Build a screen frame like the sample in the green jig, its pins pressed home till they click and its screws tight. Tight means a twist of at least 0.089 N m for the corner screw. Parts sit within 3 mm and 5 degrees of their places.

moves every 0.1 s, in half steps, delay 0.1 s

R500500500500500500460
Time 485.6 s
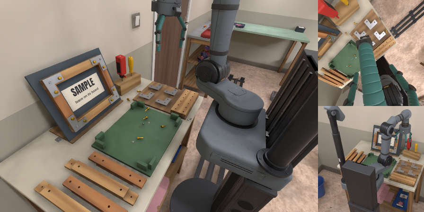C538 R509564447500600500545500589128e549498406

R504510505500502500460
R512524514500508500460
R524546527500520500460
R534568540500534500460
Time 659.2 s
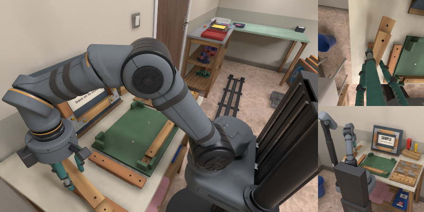C538 R437623321499600499468500595052e493533321

R539498618501558497500
R538500623503562497500
R539500620501562497500
R539498618502562499500
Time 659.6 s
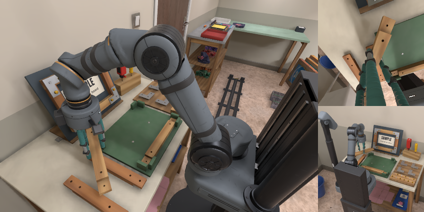C538 R446622348500600499513501599052e499529332

R539498618502562499500
R538498621502560499500
R537498619500558500500
R538498616500554500500
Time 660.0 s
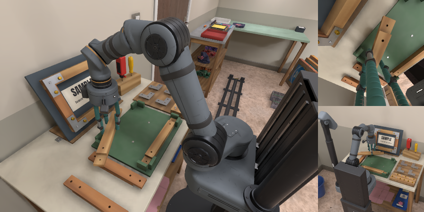C538 R454622374499600500557501582052e502528345

R537502610502546499500
R532506597502538499500e498518553
R521514571502526499500e497518540
R513520542502516499500
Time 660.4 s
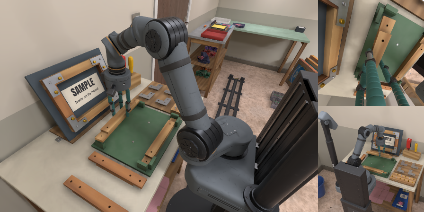C538 R462623398500600499581501558052e502529358

R506518519
R502514506
R500508500
hold
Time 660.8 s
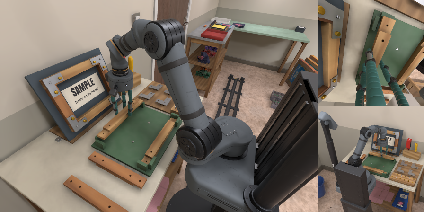C538 R463627402500600500584500555052e502531362

hold
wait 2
R499510498
R499520498
R500526500
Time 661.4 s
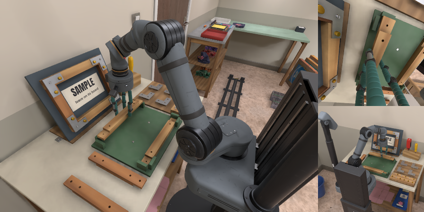C538 R463628401500600500584500555052e501532363

R500526500
R500522500
R500518500
R498520501
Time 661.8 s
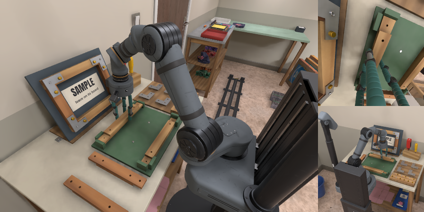C538 R463634401500600500584500555052e500534364

R496520502
R498512501
R498502501
hold
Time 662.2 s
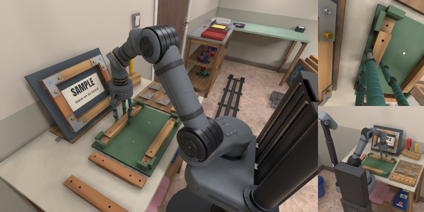C538 R462638402500600500584500555052e499535365

hold
hold
R500500500500500500510
R500500500500500500509
hold
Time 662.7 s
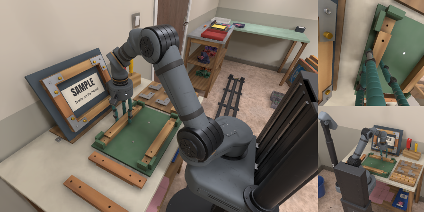C538 R462638402500600500584500555053e499535365

hold
R500498500
R500482500
R500462496
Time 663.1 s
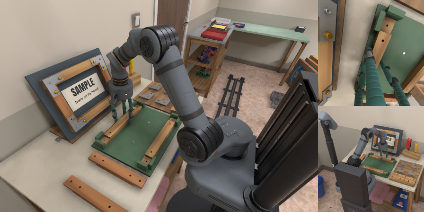C538 R462637402500600500584500555061e499535365

R503450475500494500500
R503448449500488500500
R504464420500484500500
R506482404500480500500
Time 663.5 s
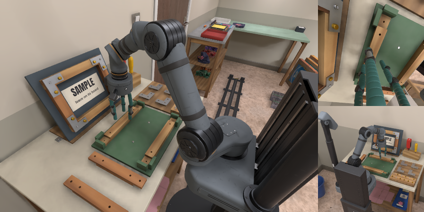C538 R463627396500600500581500558061e502530359

R508494399499476498500
R508498399499476498500
R506500400497474499500
R508500399497474499500
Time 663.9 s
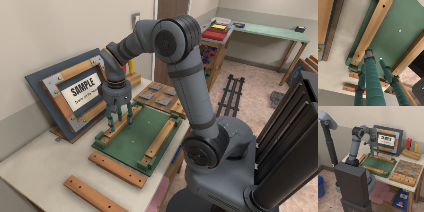C538 R464625374499600501570500571061e508526344

R508500399500474500500
R508502399500476500500
R506510404497480499500
R504520416497482499500
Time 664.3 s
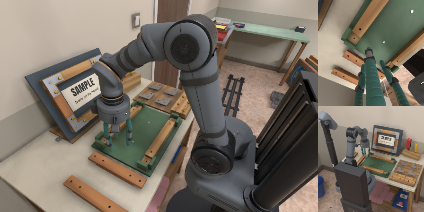C538 R466625351499600501554500584061e514523331

R504528442500486500500
R504532468500492500500e497512482
R501526487
R501516497
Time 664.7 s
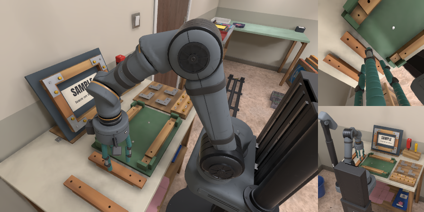C538 R467631338500600501546500589061e514525325

R498508501
R500504500
hold
hold
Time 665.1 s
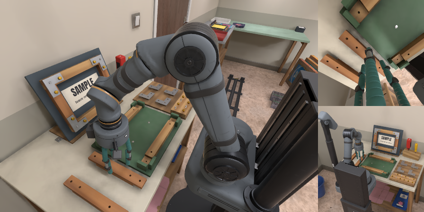C538 R467633338500600500545500589061e513526325

hold
R500516500
R500530500
R500532500
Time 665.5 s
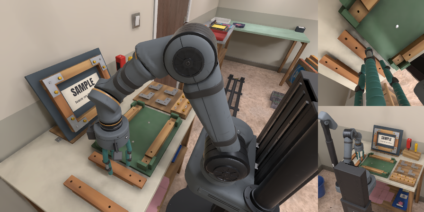C538 R467636337500600500545500589061e512526325

R500528500500500500485
R500516500
R500506500
hold
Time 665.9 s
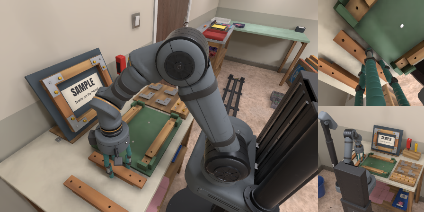C538 R466641337500600500545500589054e509528326

hold
hold
R500500500500500500493
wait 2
R500484500
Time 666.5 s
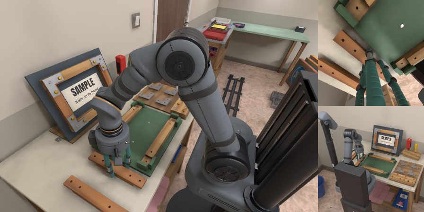C538 R467641337500600500545500589052e509528326

R500466500
R502446504
R503434512
R508438534
